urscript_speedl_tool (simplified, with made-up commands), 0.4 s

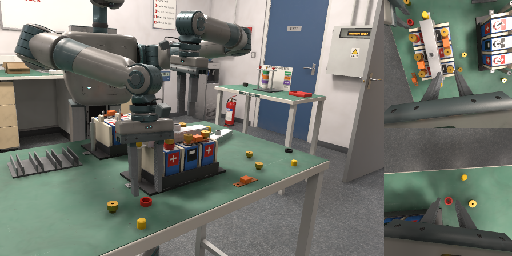R -91 337 670, 6 99 -13, -88 -1 -47, 47. L -9 196 936, -1 100 0, -64 -1 77, 40. Base. Camera 378, 1 26 97, 100 -5 0

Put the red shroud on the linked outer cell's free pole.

right: speedl(in_tool([0.000, 0.000, 0.000, 0.00, 0.00, 0.00]), a=5)
right: rq_move(161)
left: speedl(in_tool([-0.074, -0.226, 0.026, 0.00, -0.01, 0.00]), a=5)
left: rq_move(175)
set_base([0.000, 0.000, 0.000])
